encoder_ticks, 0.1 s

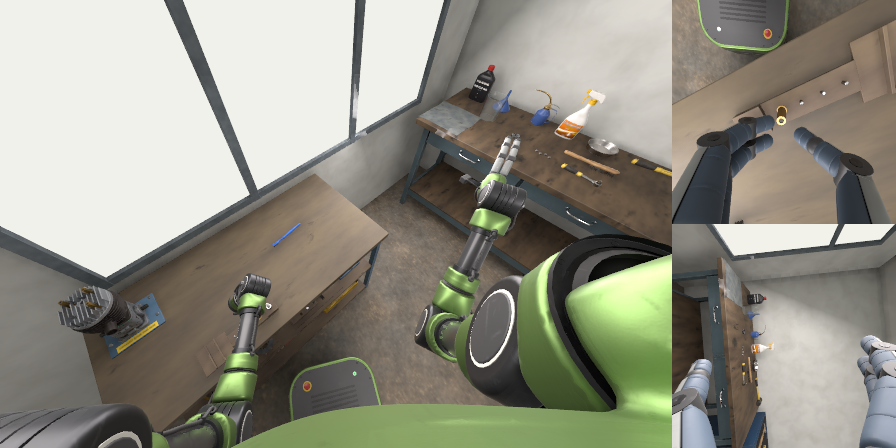R joints 40 10 121 0 -80 0, 547 -615 535, 77 -64 0, 0 0 100, 126, tips 0 -87 139, 12 86 140, -12 85 140. L joints -9 -6 88 -40 -89 -79, 411 242 90, 0 1 -100, 1 100 1, 21, tips 0 20 146, 12 -19 147, -12 -19 147. Torso joints 834. Base. Camera 103 -17 1029, 56 -12 -82, -22 -98 0
2507,2159,3423,2051,1133,2044,126,0,-87,139,12,86,140,-12,85,140,1950,1982,3046,1595,1035,1152,21,0,20,146,12,-19,147,-12,-19,147,834,0,0,2048

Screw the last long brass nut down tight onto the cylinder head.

2506,2159,3422,2051,1133,2045,126,0,-87,139,12,87,139,-12,86,139,1949,1980,3045,1599,1036,1156,21,0,20,146,12,-19,147,-12,-19,147,834,0,0,2048
